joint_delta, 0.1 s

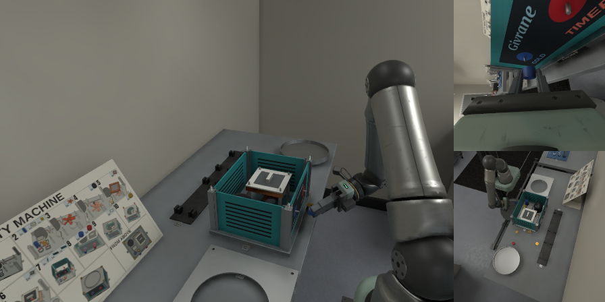R joints 65 41 -15 123 61 86 -102, 280 -264 95, 70 63 -35, 1 -50 -87, 26. Torso joints 510. Base. Camera 186 490 671, 41 -80 -44, -90 -44 -5

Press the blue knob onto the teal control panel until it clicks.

R500501500498500501501474 B499519500
